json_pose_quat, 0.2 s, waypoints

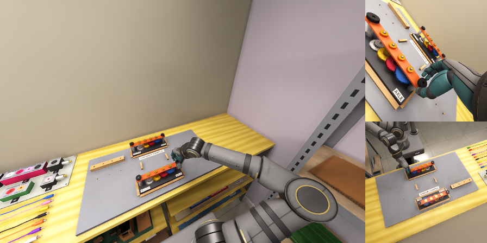R 409 -30 99, 3 1 -100, 97 22 4, 29, tips 13 19 104, 20 61 105, 5 61 105. Base. Camera 19 121 625, 76 -35 -55, -42 -91 0
{"arm": {"position": [0.409, -0.030, 0.099], "rotation": [0.010, 0.624, 0.781, 0.015], "gripper": 0.029, "thumb": [0.013, 0.019, 0.104], "index": [0.020, 0.061, 0.105], "middle": [0.005, 0.061, 0.105]}, "base": [0.000, 0.000, 0.000]}

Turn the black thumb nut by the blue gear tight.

{"arm": {"position": [0.409, -0.031, 0.099], "rotation": [0.006, 0.352, 0.936, 0.020], "thumb": [0.012, 0.019, 0.104], "index": [0.020, 0.060, 0.105]}}
